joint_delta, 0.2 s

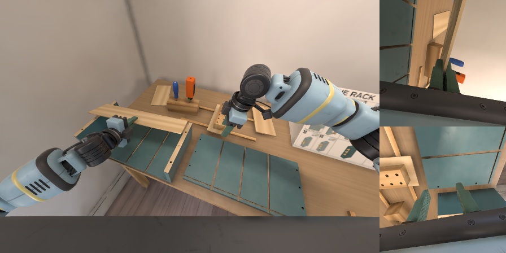R joints 103 38 -76 105 85 -89 -13, 500 -139 177, 4 17 -98, -98 22 0, 50. L joints 52 57 -48 123 -2 -45 -27, 564 244 155, 92 -21 -33, 31 -11 94, 3. Torso joints 419. Base. Head 0 50. Camera 184 0 562, 64 0 -77, 0 -100 0

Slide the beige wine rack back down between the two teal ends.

R500500500500500500500501 L635503450495728405389497 B500500500
